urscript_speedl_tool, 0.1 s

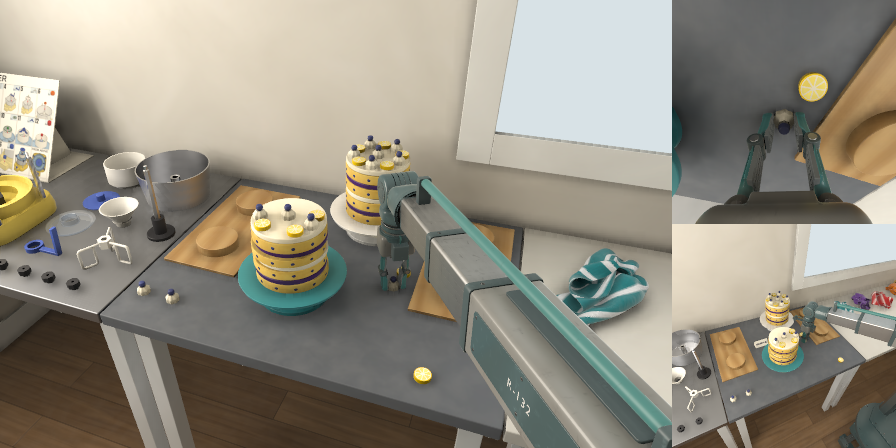R 118 724 857, 1 100 0, 99 -1 12, 26. Base. Camera 1523, -1 56 83, 100 1 0

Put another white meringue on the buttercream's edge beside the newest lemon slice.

speedl(in_tool([0.002, 0.000, -0.020, 0.00, 0.00, 0.00]), a=5)
rq_move(188)
set_base([0.000, 0.000, 0.00])
